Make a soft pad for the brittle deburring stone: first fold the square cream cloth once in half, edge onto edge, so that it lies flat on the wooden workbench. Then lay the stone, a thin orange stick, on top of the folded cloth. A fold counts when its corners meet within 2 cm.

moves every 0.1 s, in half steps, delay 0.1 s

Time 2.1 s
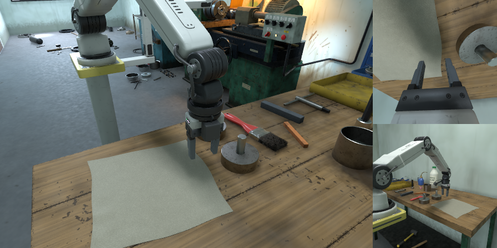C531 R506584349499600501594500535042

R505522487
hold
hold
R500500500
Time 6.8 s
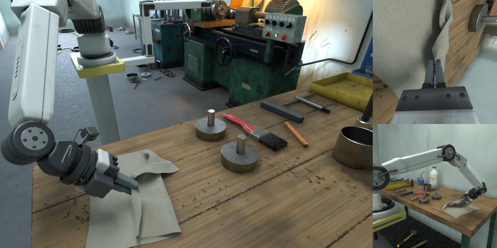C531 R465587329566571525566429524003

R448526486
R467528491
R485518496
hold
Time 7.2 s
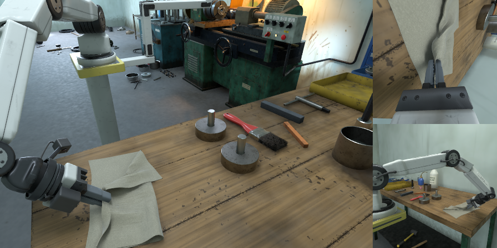C531 R457592327566570525566429524003

hold
hold
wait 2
R508492502500500500518
R511484505500500500526
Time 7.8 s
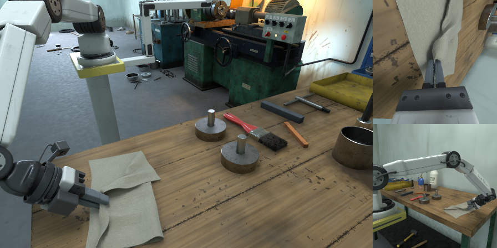C531 R457591327566571525566429524011

R508480502
R498480499500500500504
R491474496
R485466496
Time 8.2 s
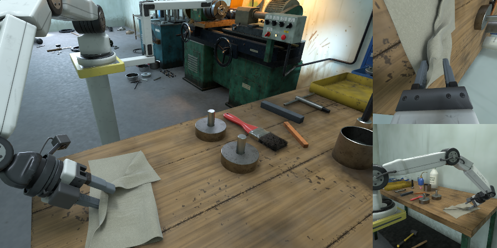C531 R457586327566571525566429524032

R493458502503504505500
R508456510507510512504
R521464516511520520500
R524478521514528526500
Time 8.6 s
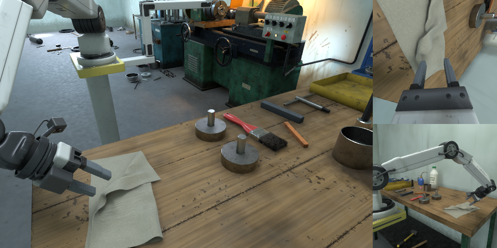C531 R458578329563575523573434516036

R522488520515532531500
R522494520515534531504
R522498520515534529500
R522498520513536528500
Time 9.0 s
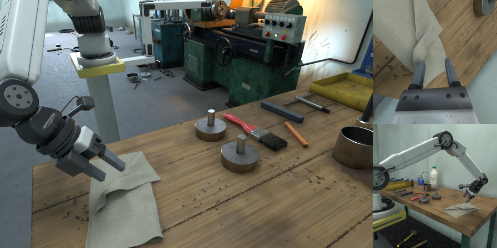C531 R463577333550585518587451490040

R522500520511536530500
R522502520511538530503
R522504520509540527500
R522504520508540527500
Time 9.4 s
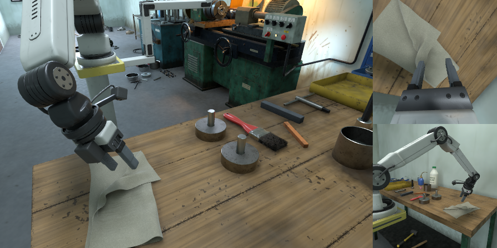C531 R468577338534593512588474459043

R522506520506540526500
R522508520504540526500
R520508520502542525500
R520510520500542525500
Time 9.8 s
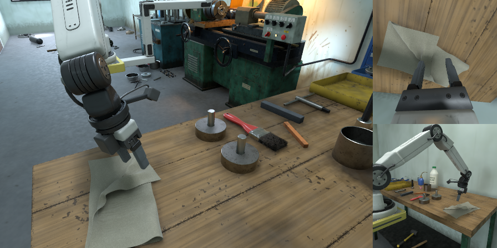C531 R472578342520598507577489438043

R520512518498542524500
R522514518498542524500
R524520521496538522500
R523524523495532517500
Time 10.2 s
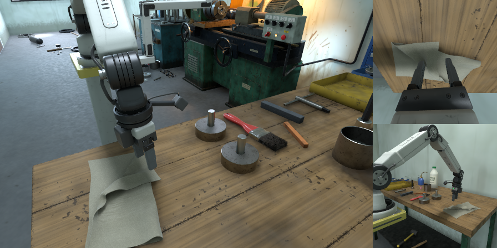C531 R476582346504600502557499418043

R520530520497520510500
R513530512
R507520506500502500500
hold
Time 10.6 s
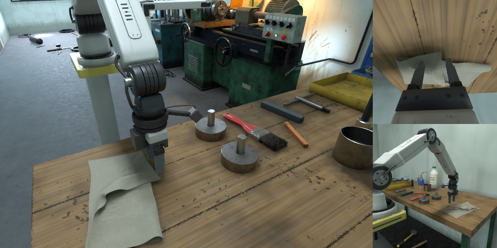C531 R479587349500600500550500413043

hold
hold
R502506501
R506518502503498503500
R508526502505496503500
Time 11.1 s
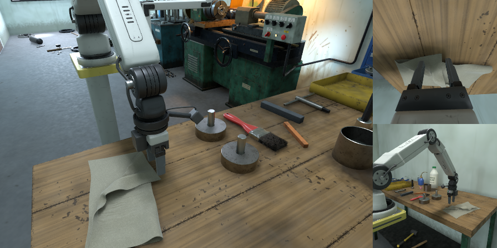C531 R480589349499600501550501413043

R508528500
R506524500502498501500
R504518501
R500512500
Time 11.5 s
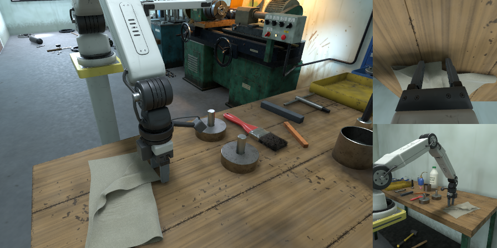C531 R481594349498600503552504414043

R500508500
R500506500
R500506500
hold
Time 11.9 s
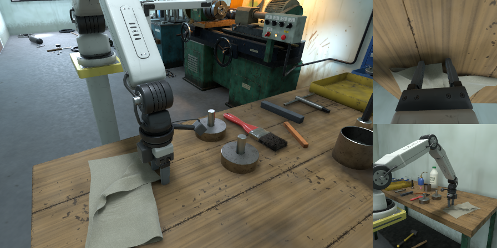C531 R481595349499600503552503414043

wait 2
R499506502502500501492
R497506505
R496506509500500500487
R493506513
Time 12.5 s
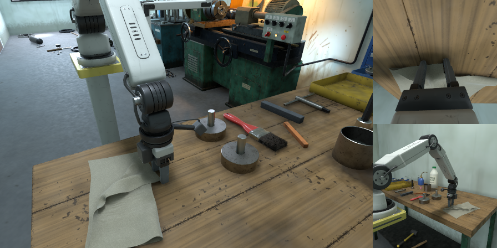C531 R481595350499600503552503414026

R493506513502500501490
R493506513
R493506511500500500492
R493506513
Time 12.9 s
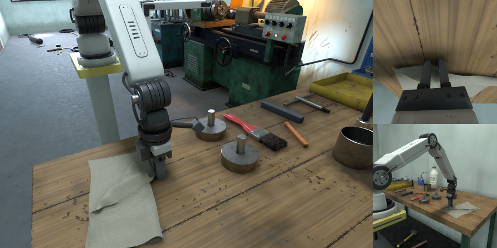C531 R479595352498600503552503414006

R493506511500500500495
R493506513
R493506511
hold
